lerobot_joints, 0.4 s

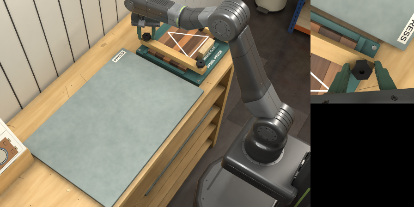R joints -1 41 55 0 84 -119, 658 -50 84, 0 0 -100, 86 51 0, 43. Torso joints 305. Base. Camera -26 854 1175, 34 -48 -81, -82 -58 0
{"j1.pos": -1.5, "j2.pos": 40.5, "j3.pos": 55.3, "j4.pos": 0.0, "j5.pos": 84.0, "j6.pos": -119.4, "grip.pos": 40, "t1.pos": 305.5, "forward.pos": 0.0, "left.pos": 0.0, "turn_left.pos": 0.0}

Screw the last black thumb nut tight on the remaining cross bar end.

{"j1.pos": -1.5, "j2.pos": 40.7, "j3.pos": 55.2, "j4.pos": 0.0, "j5.pos": 84.1, "j6.pos": -144.1, "grip.pos": 18, "t1.pos": 305.5, "forward.pos": 0.0, "left.pos": 0.0, "turn_left.pos": 0.0}
